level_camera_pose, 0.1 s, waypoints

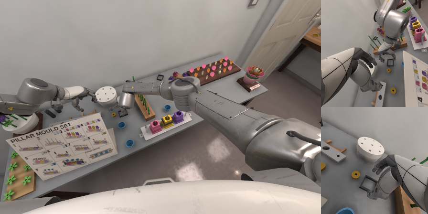R -260 735 483, -16 99 -7, -39 0 92, 63, tips 12 12 134, 26 91 136, 7 90 135, -11 43 72. L -381 563 399, 0 100 0, -55 0 -83, 57, tips 13 -14 134, 26 -88 135, 7 -87 135, -11 -43 71. Base. Head -6 55. Camera 785, 0 82 57, 100 0 0
R435684371484599493461500592063t500500500i500500500m500500500r500500500 L405641350500600500445500417057t500500500i500500500m500500500r500500500 B500500500 E500500

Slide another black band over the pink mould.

R435684371484599494462500593063r500500499 L405641350499600500444500417058r500499500 E503500
